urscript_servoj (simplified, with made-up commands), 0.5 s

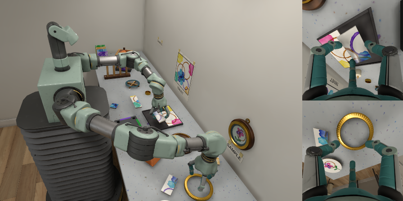R joints 103 53 -121 61 -99 90 -143, 556 -505 95, 0 0 -100, 50 -87 0, 72, tips 0 -44 147, 38 22 147, -38 22 147. L joints 89 8 -97 87 -131 99 -121, 537 -23 75, 18 2 -98, -97 -16 -18, 61, tips 0 41 147, 32 -19 146, -32 -19 146. Torso joints 331. Base. Camera 155 -910 876, 27 76 -59, 96 -29 6
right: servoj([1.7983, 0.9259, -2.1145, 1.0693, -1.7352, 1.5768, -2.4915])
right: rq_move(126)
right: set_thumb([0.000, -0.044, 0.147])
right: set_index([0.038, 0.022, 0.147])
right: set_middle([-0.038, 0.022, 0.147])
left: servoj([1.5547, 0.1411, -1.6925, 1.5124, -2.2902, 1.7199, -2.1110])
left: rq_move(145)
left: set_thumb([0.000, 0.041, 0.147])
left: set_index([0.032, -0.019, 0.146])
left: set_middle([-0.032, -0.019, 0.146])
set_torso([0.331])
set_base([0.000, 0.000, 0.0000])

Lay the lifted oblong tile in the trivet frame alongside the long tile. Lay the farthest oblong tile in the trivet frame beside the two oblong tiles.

right: servoj([1.7984, 0.9263, -2.1144, 1.0702, -1.7352, 1.5770, -2.4912])
right: set_middle([-0.039, 0.022, 0.147])
left: servoj([1.5106, 0.1075, -1.7189, 1.4511, -2.2945, 1.6657, -2.1648])
left: rq_move(172)
left: set_thumb([0.000, 0.033, 0.146])
left: set_index([0.031, -0.014, 0.145])
left: set_middle([-0.031, -0.014, 0.145])
set_base([0.000, 0.000, -0.0003])
